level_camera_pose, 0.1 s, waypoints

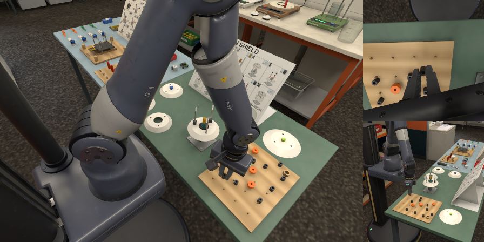R 150 581 320, -1 100 -1, -81 0 58, 13. Base. Camera 644, 1 72 69, 100 -2 0
R537645330499600499419500558013 B500500500

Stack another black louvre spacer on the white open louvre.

R534627342499600499419500558009
